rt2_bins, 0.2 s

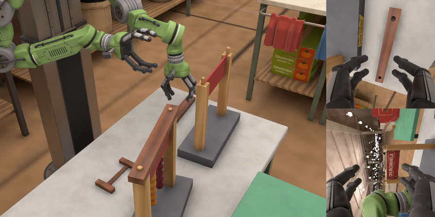R 430 -72 330, 99 11 0, 0 1 -100, 96, tips 18 -56 147, 18 56 147, -18 56 147, -18 -57 147. L 468 60 101, 13 2 -99, -96 -25 -13, 57, tips 19 36 146, 18 -37 147, -18 -37 147, -18 37 146. Base. Camera 1057 -936 873, -45 67 -59, 83 55 -1

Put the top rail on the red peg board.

0 125 125 130 128 128 128 60 128 128 128 128 128 128 128 128 128 128 128 128 124 122 109 128 146 107 138 128 128 128 128 128 128 128 128 128 128 128 128 128 128 128
